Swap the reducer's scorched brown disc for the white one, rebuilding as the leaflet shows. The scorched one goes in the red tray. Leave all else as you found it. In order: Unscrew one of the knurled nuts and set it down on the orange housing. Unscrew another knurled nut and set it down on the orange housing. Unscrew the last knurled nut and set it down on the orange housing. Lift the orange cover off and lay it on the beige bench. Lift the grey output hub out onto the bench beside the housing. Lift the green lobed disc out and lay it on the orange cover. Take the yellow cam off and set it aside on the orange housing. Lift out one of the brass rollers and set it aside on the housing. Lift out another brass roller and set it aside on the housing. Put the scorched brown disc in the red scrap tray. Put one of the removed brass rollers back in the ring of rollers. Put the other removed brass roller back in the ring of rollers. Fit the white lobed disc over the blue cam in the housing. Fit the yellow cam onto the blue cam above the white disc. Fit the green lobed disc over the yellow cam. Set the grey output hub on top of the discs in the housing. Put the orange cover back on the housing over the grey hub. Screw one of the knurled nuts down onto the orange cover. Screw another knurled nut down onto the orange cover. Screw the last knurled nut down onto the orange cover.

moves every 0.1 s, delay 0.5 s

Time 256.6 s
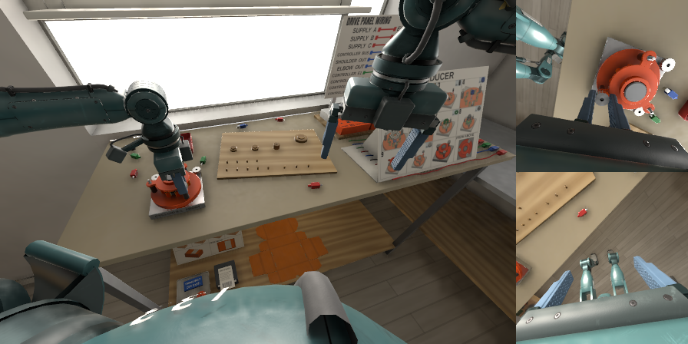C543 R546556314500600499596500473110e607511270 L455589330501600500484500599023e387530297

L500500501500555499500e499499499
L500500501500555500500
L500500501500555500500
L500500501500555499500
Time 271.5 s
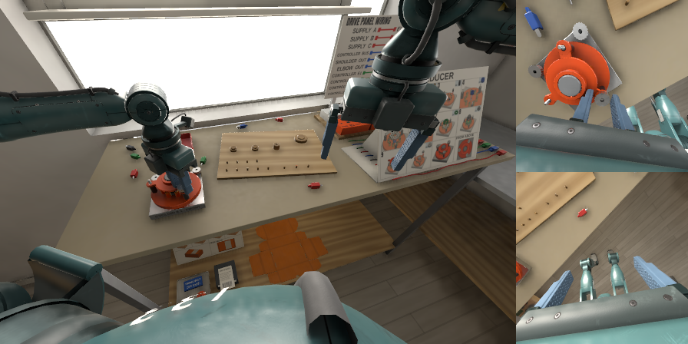C543 R546556314500600499596500473110e607511270 L455590330501600500594500465032e387531297

L500500500500444501500
L500500500500445500500
L500500500500445500500e501497500
L500500500500445500500
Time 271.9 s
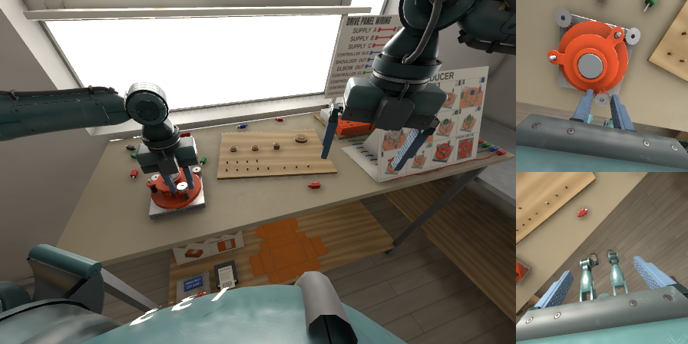C543 R546556314500600499596500473110e607511270 L455589330501600500589499545032e387530297

L500500500500444500500
L500500500500445500500
L500500500500445500500e501496500
L500500500500445500500
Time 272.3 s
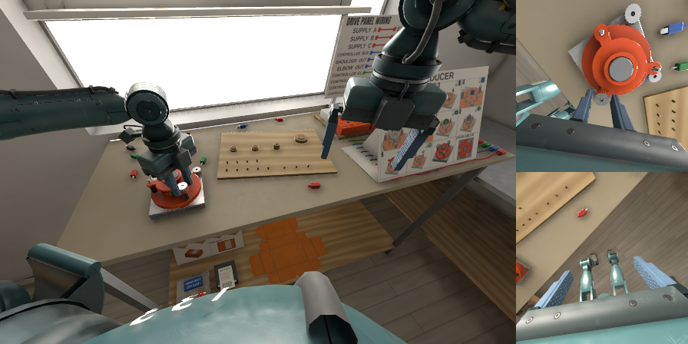C543 R546556314500600499596500473110e607511270 L455589330501600500527500596032e387530297

L500500500500445500500
L500500500499445500500
L500500500500444500500e500498500
L500500500500444500500
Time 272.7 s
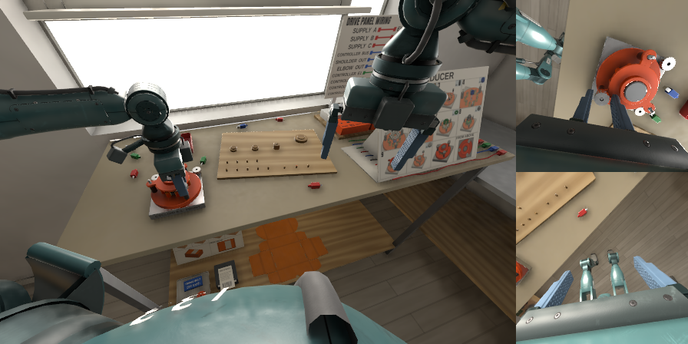C543 R546556314500600499596500473110e607511270 L455589330500600501447500585032e387529296

L500500500500445500500
L500500500500449500488e499498499
L500500500500467500500
L500500500500491500500
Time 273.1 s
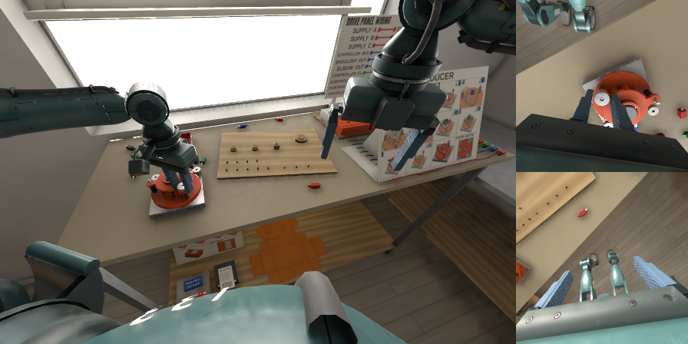C543 R546556314500600499596500473110e607511270 L455589330500600501401500517032e387529297

L500500500500519500500
L500500500500542500500
L500500500500552500494e500501500
L500500500500554500500
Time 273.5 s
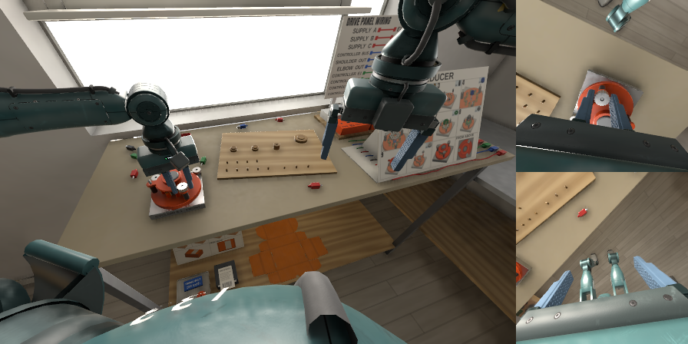C543 R546556314500600499596500473110e607511270 L455589330500600501413500450025e387528296

L500500500500554499500
L500500500500554499500e500498499
L500500500500554500500
L500500500500553500500
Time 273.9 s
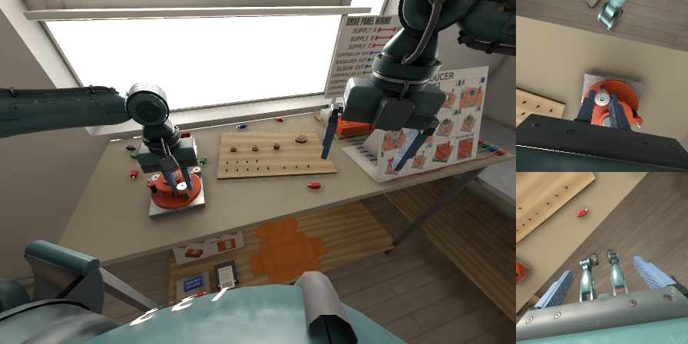C543 R546556314500600499596500473110e607511270 L455589330500600501400500498024e387529297

L499500500500553500500
L499500500500554500500
L499500500500554500500e500500500
L499500500500554500500
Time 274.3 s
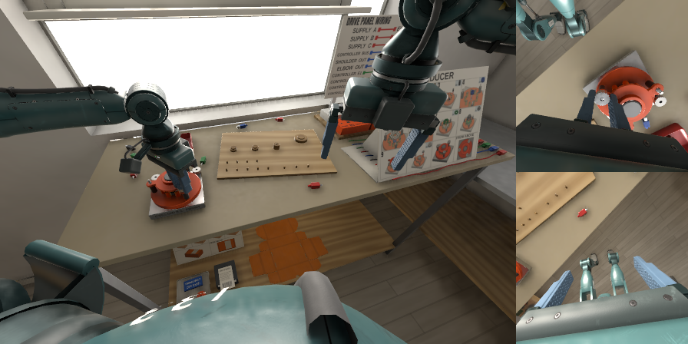C543 R546556314500600499596500473110e607511270 L455589330501600500430500571024e387529296

L499500500500554500500
L499500501500550500500
L499500501500531500500e499497499
hold
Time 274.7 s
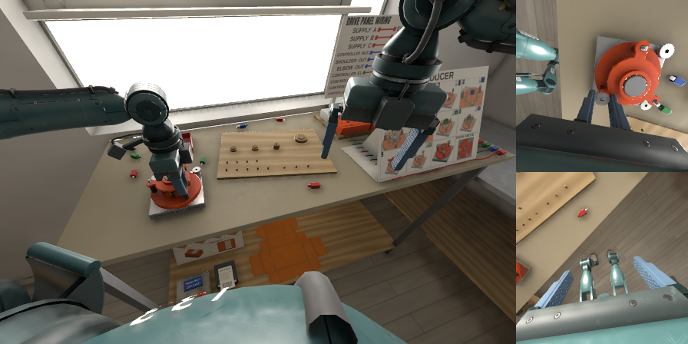C543 R546556314500600499596500473110e607511270 L455589330501600500503500600024e387530297

hold
hold
L499500501501509500492
L499500501501518500500
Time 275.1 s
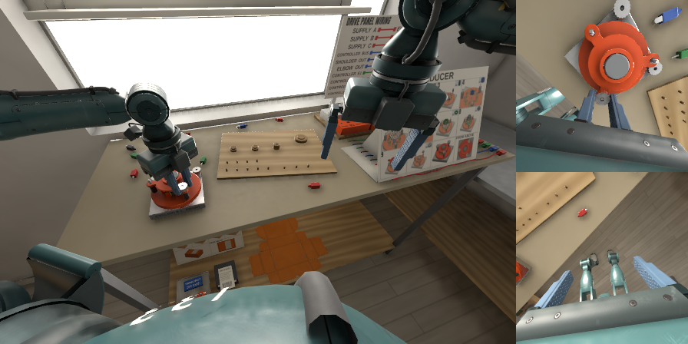C543 R546556314500600499596500473110e607511270 L455589330501600500565500576024e387530297

L499500501501521500500
L499500501500522500500
L499500501500522500500
L499500501501521500500
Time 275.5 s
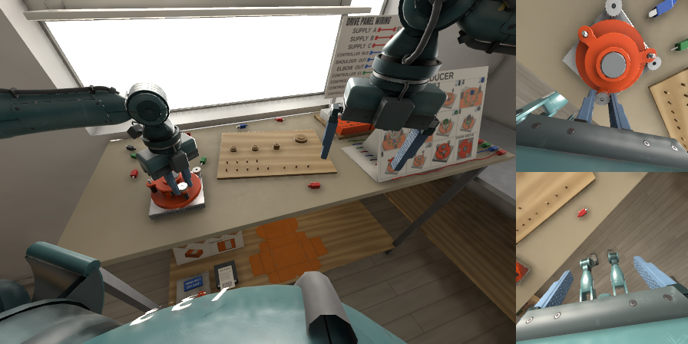C543 R546556314500600499596500473110e607511270 L455589330501600500570500572024e387530297

L499500501501522500500
L500500501500521500500
L500500501500516500500
L500500500500494500500
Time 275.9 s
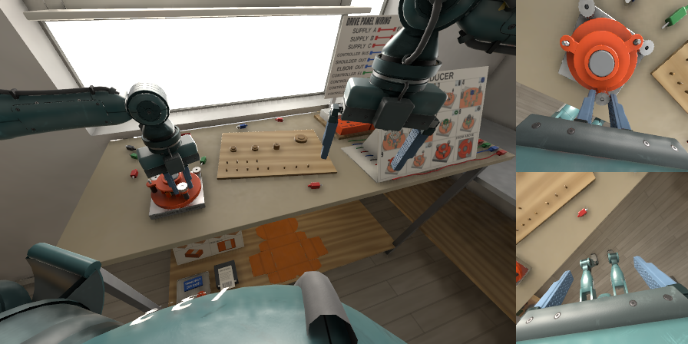C543 R546556314500600499596500473110e607511270 L455589330500600499589500546024e387530297

hold
hold
hold
L500500499500500500500
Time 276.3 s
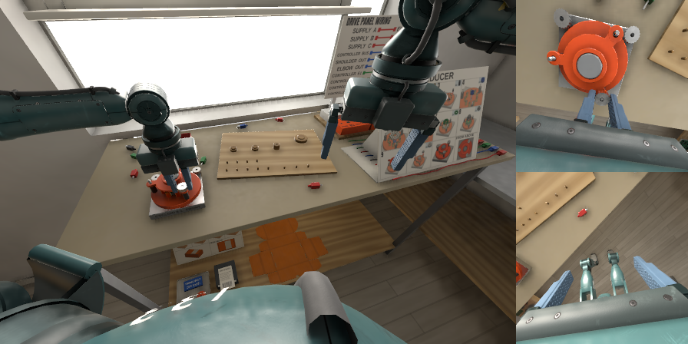C543 R546556314500600499596500473110e607511270 L455589330500600500598500519024e387531297

hold
L500500499500500500510
hold
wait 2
L500498501
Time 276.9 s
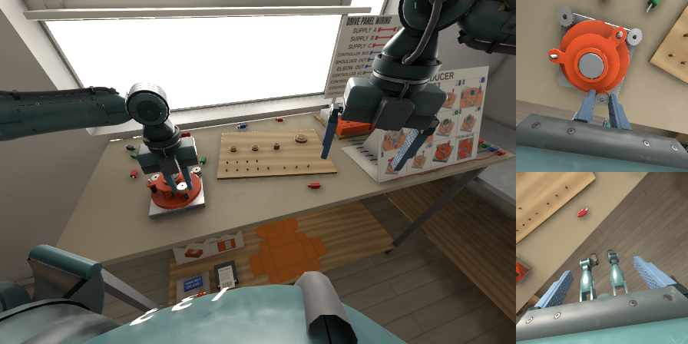C543 R546556314500600499596500473110e607511270 L455589330500600500596500528024e387531297

L500491500
L500484502500497500500
L500478506500491500500
L500478511500481500500
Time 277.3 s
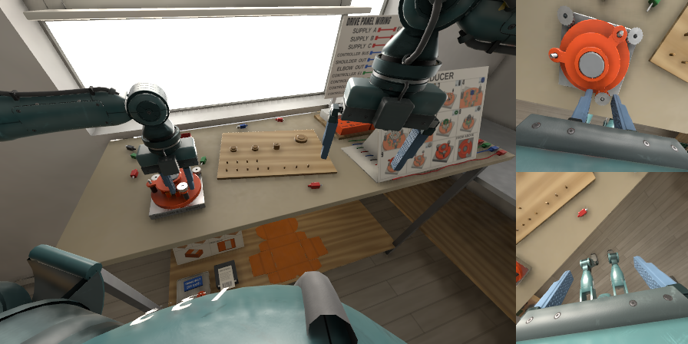C543 R546556314500600499596500473110e607511270 L455590330500600500596500528034e387531297

L500486514500467500500e505491504
L500494515500457501500e505493505
L499498517500454501500e506495506
L499500518500454500500e506497506
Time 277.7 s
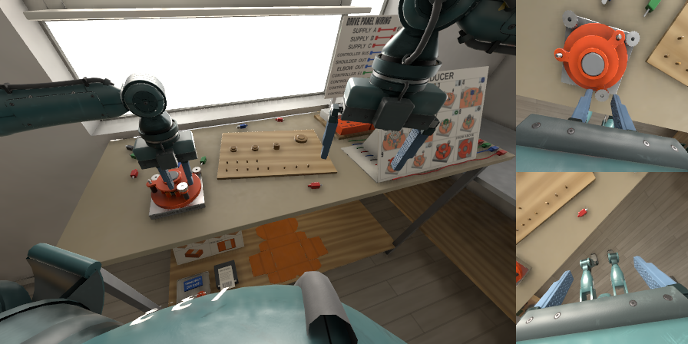C543 R546556314500600499596500473110e607511270 L455583331500600500594500534034e387530297

L500500519500453500500e508494507
L500500519500453500500
L500500520500453501500
L499500519500453501500
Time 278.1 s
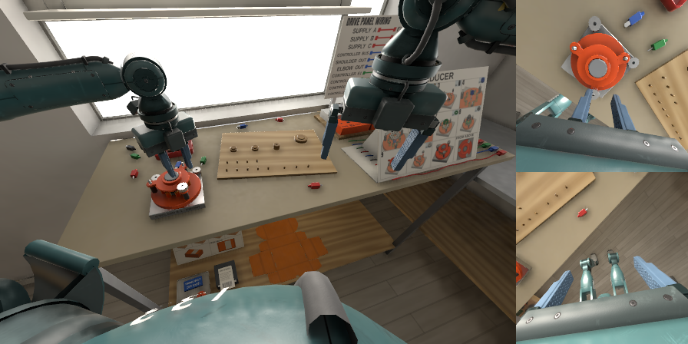C543 R546556314500600499596500473110e607511270 L455579337500600500560500580034e390527299

L499500519501454500500
L499501518501453500500e508495506
L500503516500453500500e508494506
L500508514500458500500e507498506
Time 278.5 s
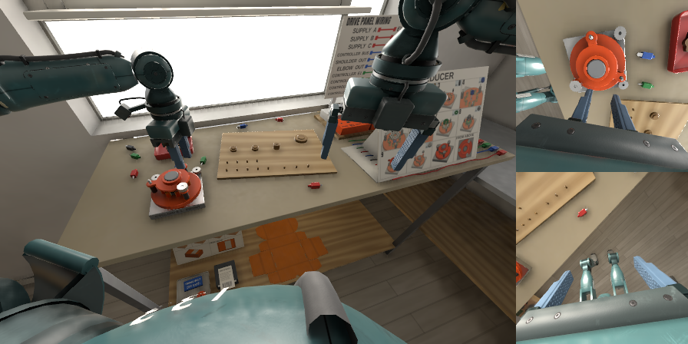C543 R546556314500600499596500473110e607511270 L455579346500600500493501600034e393525302

L499517512500472501500
L499525509501485500500
L500527505501494500500
L500526501
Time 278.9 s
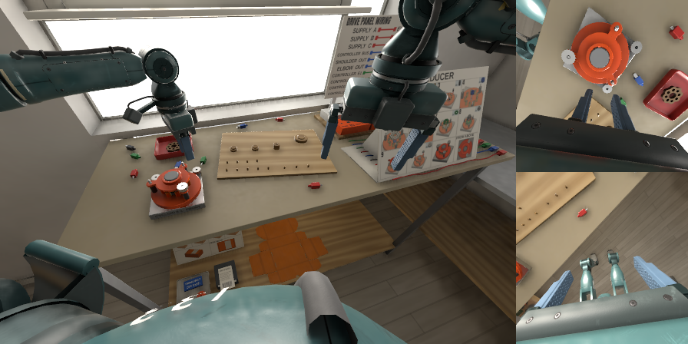C543 R546556314500600499596500473110e607511270 L455579354501600500430501571034e397523305

L500521500500500500500
L500515500
L500507500
hold
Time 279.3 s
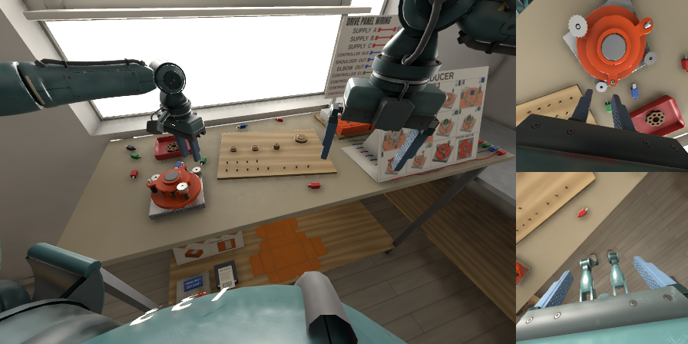C543 R546556314500600499596500473110e607511270 L455589358500600500412500548034e398526307

hold
hold
hold
L501504500
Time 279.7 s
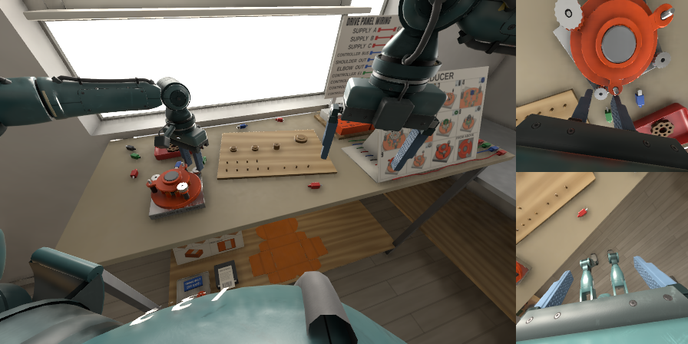C543 R546556314500600499596500473110e607511270 L455596358500600500412500548034e399528308

L502508500
L501511500
L500511500
L500508499
hold
L500500500
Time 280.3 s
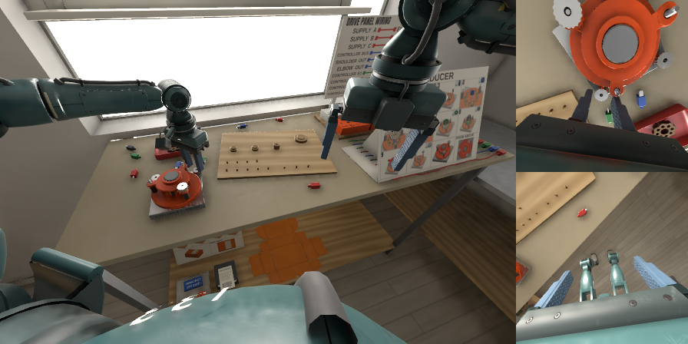C543 R546556314500600499596500473110e607511270 L456597358500600500412500548034e399529309

L500499500500500500486
hold
hold
hold
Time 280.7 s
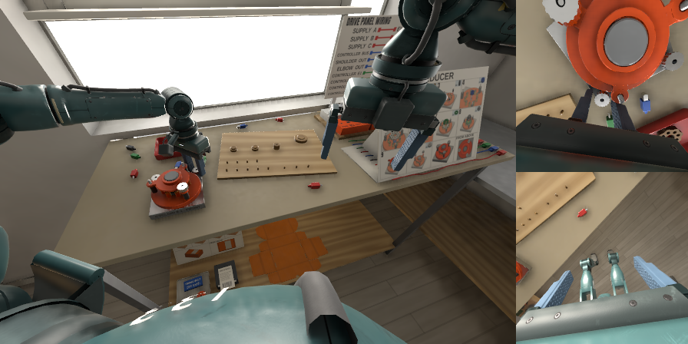C543 R546556314500600499596500473110e607511270 L456601357500600500412500548034e399530309

hold
L500500500500500500496
hold
hold
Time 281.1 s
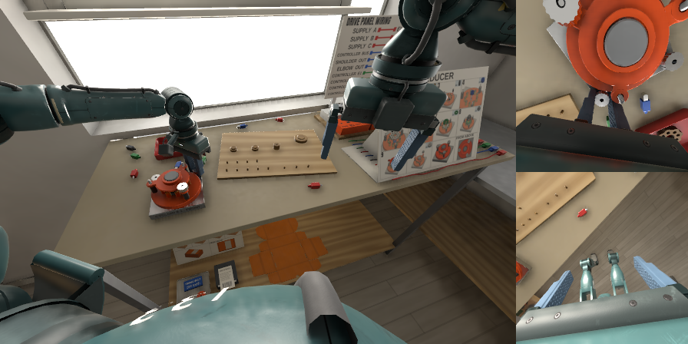C543 R546556314500600499596500473110e607511270 L456601357500600500412500548023e399530309

L500486501e500491498
L500471501
L500463500
L500465500500499500500
L499475500500495500500
L498487499500489500500
L498495499500483500500
L498498499500479500500
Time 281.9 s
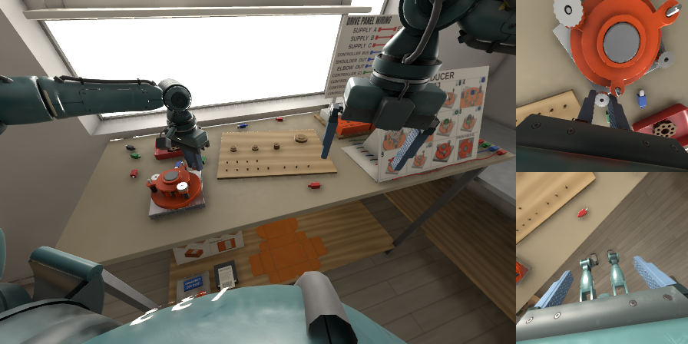C543 R546556314500600499596500473110e607511270 L456592358500600501412500548023e399526308

L498499499500477500500e499496498
L498500498500477500500
L498500498500477500500
L497500498500476500500
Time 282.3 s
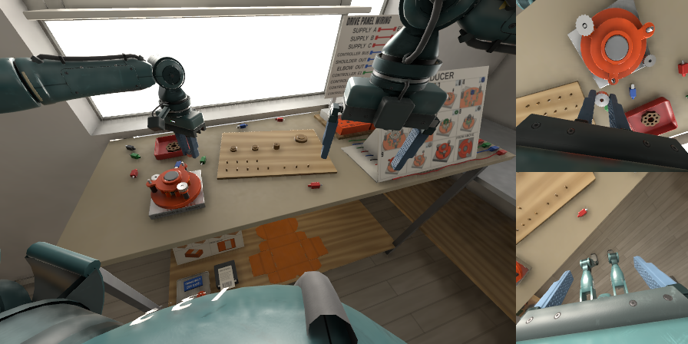C543 R546556314500600499596500473110e607511270 L455583357501600501407500538023e398524307

L497500498500470500500
L496500497500462500500e498497497
L495500497500457500500e497496496
L495499497500455500500e497496496
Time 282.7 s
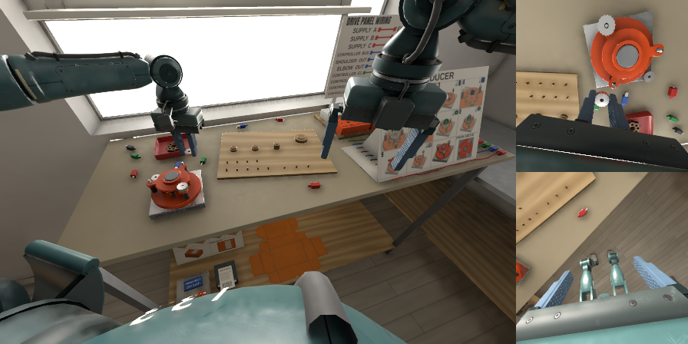C543 R546556314500600499596500473110e607511270 L454583357500600501400500504023e397523306

L495500497500456500500
L495500497500458500500
L496500497500466500500
L497500498500473500500
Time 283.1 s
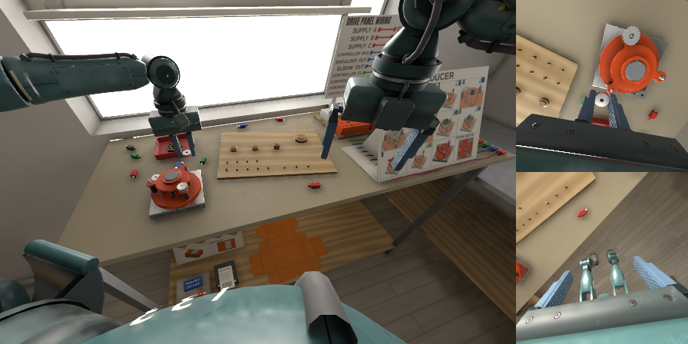C543 R546556314500600499596500473110e607511270 L452583356500600501410500456023e396522304

L498500499500476500500
L498500499500477500500
L498501499500477500500e499497498
L498502499500478500500
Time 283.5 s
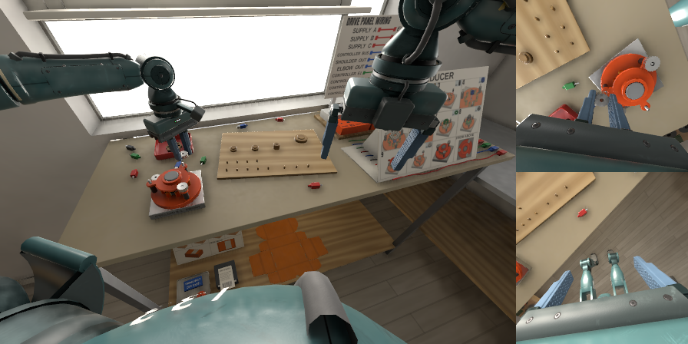C543 R546556314500600499596500473110e607511270 L450583354500600500455500411023e394523303

L498504498500482500500
L498506498500486500500
L499505499500492500500
L500503500
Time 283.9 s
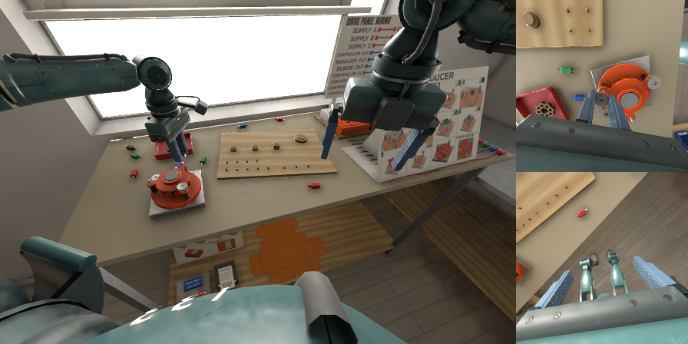C543 R546556314500600499596500473110e607511270 L449583354500600500489500401023e394522302

hold
hold
hold
L500500500
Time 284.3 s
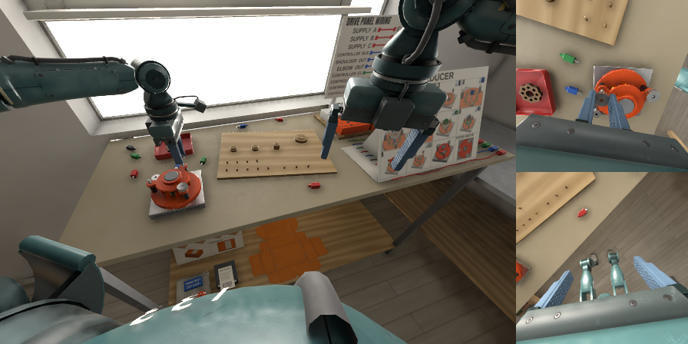C543 R546556314500600499596500473110e607511270 L448585353500600500515500401023e393523301

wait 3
L501500500
L502501500
L502503500
L501504500
L500504500
L500505500
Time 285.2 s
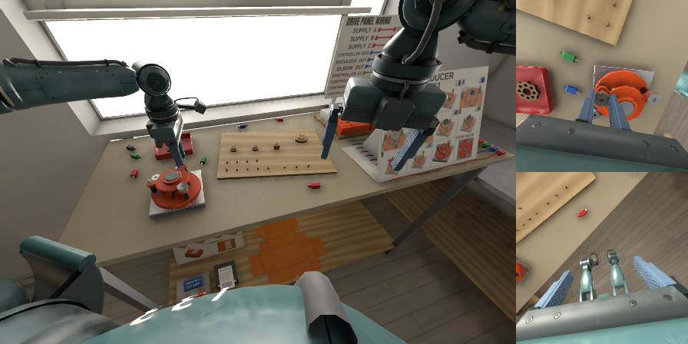C543 R546556314500600499596500473110e607511270 L448585353500600500515500401023e393523302

L500505500
L500503500
L500501500
hold
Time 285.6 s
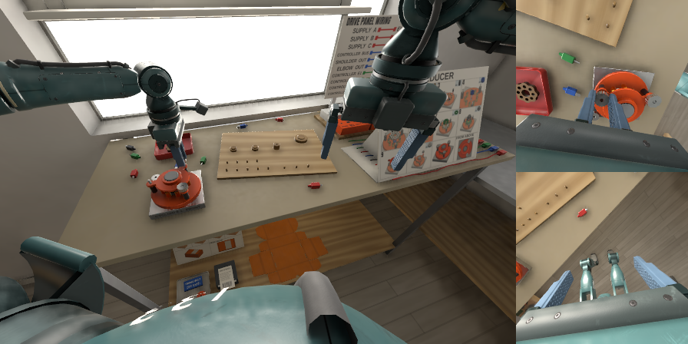C543 R546556314500600499596500473110e607511270 L449587353501600500515500401023e393523302

hold
L500501500500522500500
L500501500500543500500
L500501500500551500500e498503499
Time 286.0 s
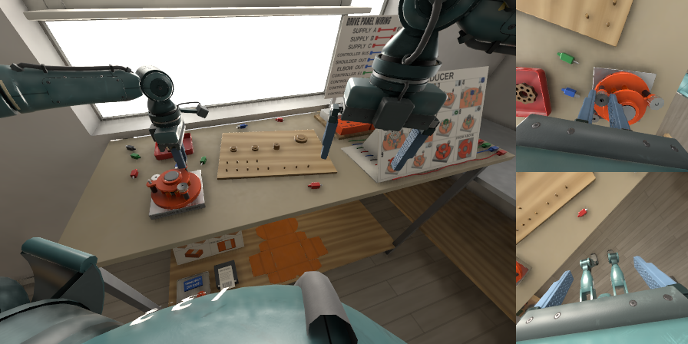C543 R546556314500600499596500473110e607511270 L449588353500600500515500401023e393524302

L499501500500552500500
L499501500500553500500e499501499
L499501500500553500500
L499501500500552500500
L499501500500552500500e499503500
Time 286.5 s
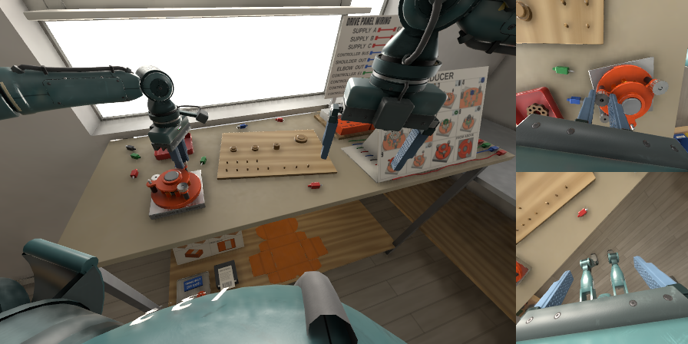C543 R546556314500600499596500473110e607511270 L449588353500600500465501406023e393525302

L499501500500552500500
L499501500500552500500e500500500
L499501500500552500500
L499501501500552500500
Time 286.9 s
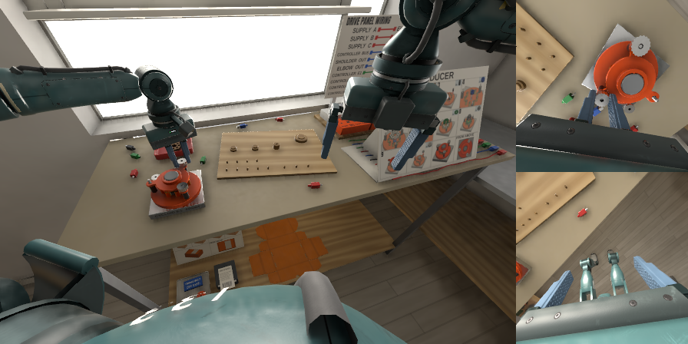C543 R546556314500600499596500473110e607511270 L449588353500600501409501459023e393526302

L499501501500552500500
L500501501500552500500e500500500
L500501501500552500500
L500501501500552500500
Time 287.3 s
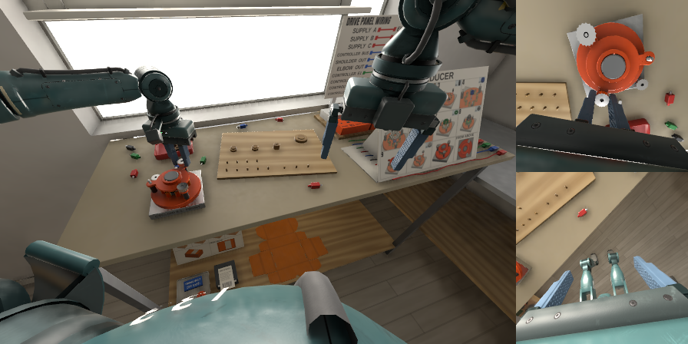C543 R546556314500600499596500473110e607511270 L448588353500600501406500535023e392527302

L500501501499553500500
L500501501499552500500e501499501
L500501501500552500500
L500501501500553500500
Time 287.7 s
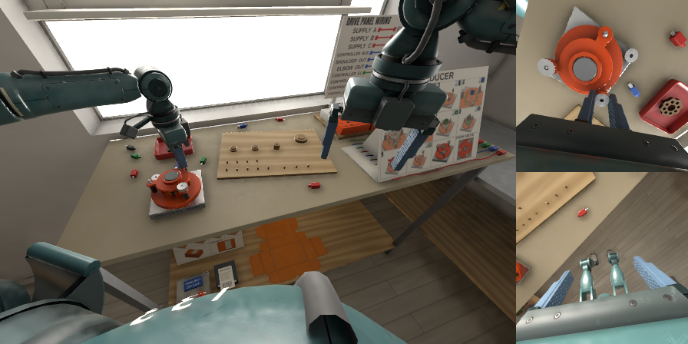C543 R546556314500600499596500473110e607511270 L448588353500600501458500591023e392527302

L500501501500552500500
L500501500500552500500e500500500
L500501500500552500500
L500501500500552500500
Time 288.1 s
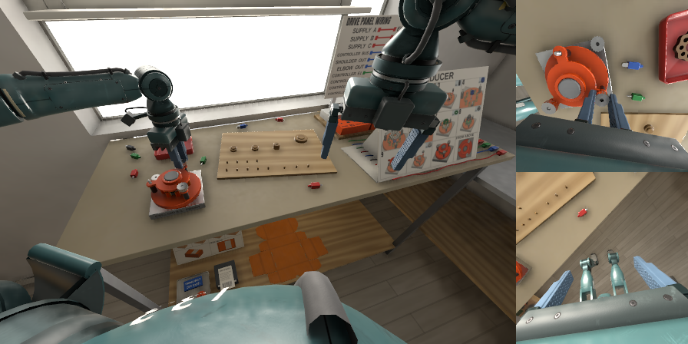C543 R546556314500600499596500473110e607511270 L448588353500600500535500594023e392528302

L500501500500552500500
L500501500500552500500e501501501
L500501500499552500500
L500501500499549500510
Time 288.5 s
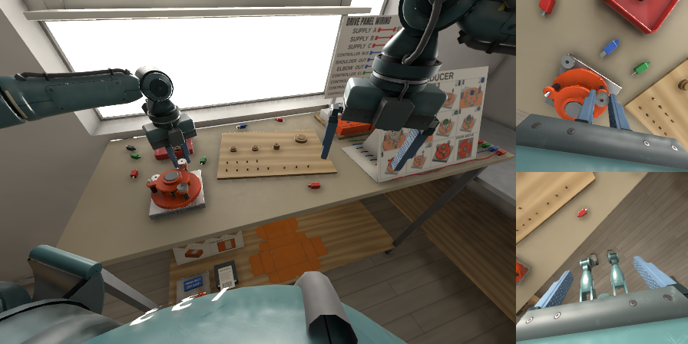C543 R546556314500600499596500473110e607511270 L448588353500600500591500542023e392529302

L500501500500530500509
L500501500500505500500e500496499
L500500500500478500500
L500499500500456500500
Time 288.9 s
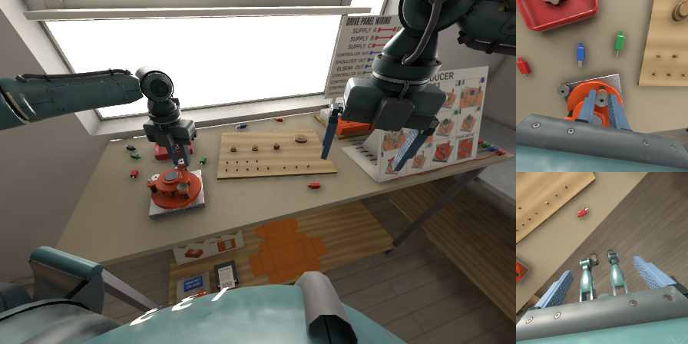C543 R546556314500600499596500473110e607511270 L449588354500600500594500465023e392530303

L500500500500447500500
L500500500500446500500e500498500
L500500500500446500500
L500499500500446500500
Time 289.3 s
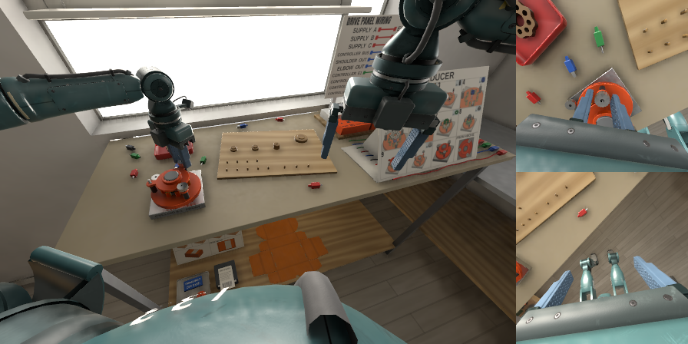C543 R546556314500600499596500473110e607511270 L449588353500600500589500454032e393529303

L500500500500446500500e500497499
L500500500500445500500
L501500500500445500500
L500500499500446500500e501496500
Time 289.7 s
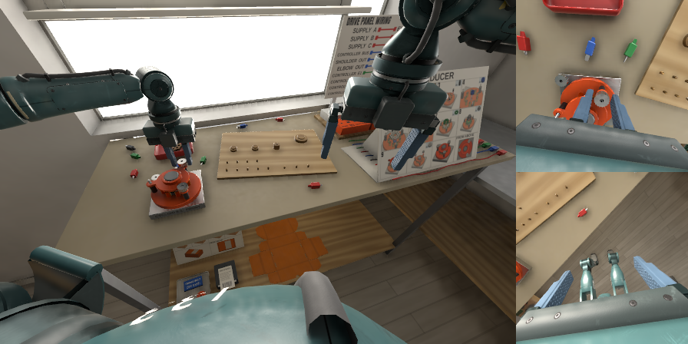C543 R546556314500600499596500473110e607511270 L449589353500600500595500533032e392529303

L500500500500446500500
L500500500500446500500
L500500500500446500500
L500500500500446500500e501496500
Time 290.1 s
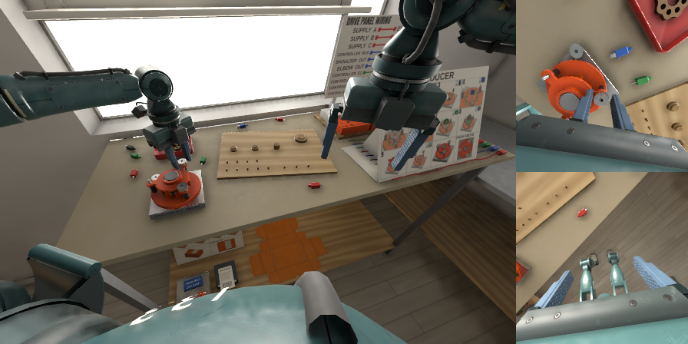C543 R546556314500600499596500473110e607511270 L449588353501600500541499591032e392528302

L500500500499445500500
L500499500499445500500
L500500500500446500500
L500500500500446500500e500496499
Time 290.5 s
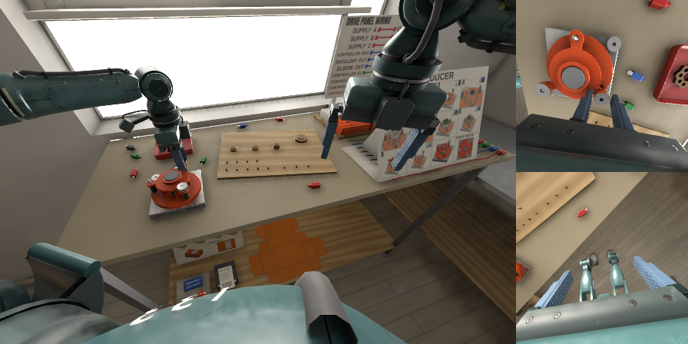C543 R546556314500600499596500473110e607511270 L449588353501600501461500592032e392528302

L500500500500446500500
L500500500500445500500
L500501499500446500500
L499500500500446500500e501496500
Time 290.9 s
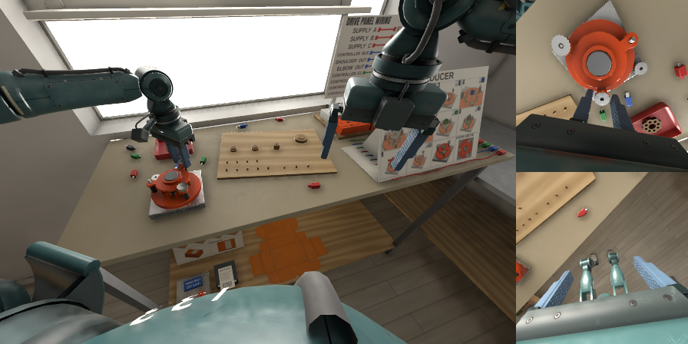C543 R546556314500600499596500473110e607511270 L449588353501600501406501535032e393527302

L500499500500446500500
L500499500500445500500
L500500500500446500500
L499500500500446500500e501497500
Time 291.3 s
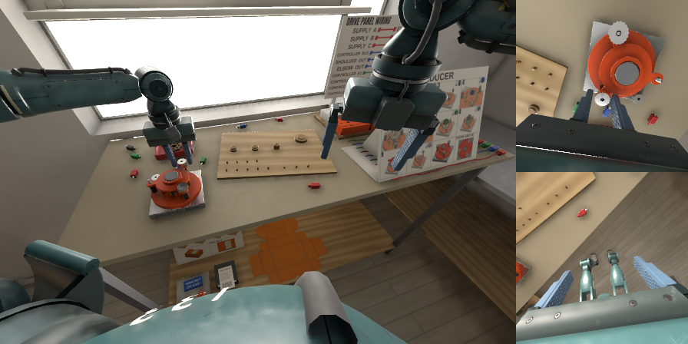C543 R546556314500600499596500473110e607511270 L449589353501600501411501455032e393526302

L500500500500445500500
L500500500500449500488
L500500500500468500500e501497500
L500500500500487500500
